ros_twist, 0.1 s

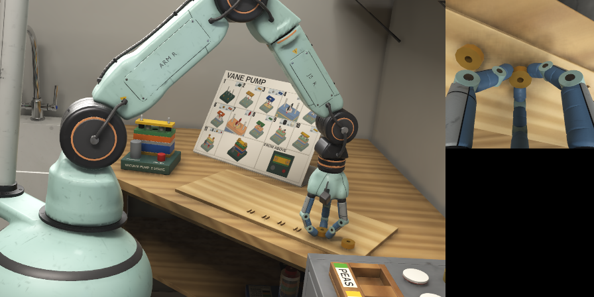R 387 -300 30, 1 -1 -100, 13 99 -1, 23, tips 0 -18 146, 17 10 146, -18 11 146. Base. Camera -626 -762 558, 76 57 -31, 62 -78 7

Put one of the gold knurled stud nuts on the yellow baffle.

twist: {linear: {x: 0.020, y: 0.089, z: 0.130}, angular: {x: 0.00, y: 0.00, z: 0.29}}
gripper: {position: 0.008}
thumb: {thumb_x: 0.000, thumb_y: 0.000, thumb_z: 0.000}
index: {index_x: 0.000, index_y: 0.000, index_z: 0.000}
middle: {middle_x: 0.000, middle_y: 0.000, middle_z: 0.000}
cmd_vel: {linear: {x: 0.000, y: 0.000}, angular: {z: 0.00}}
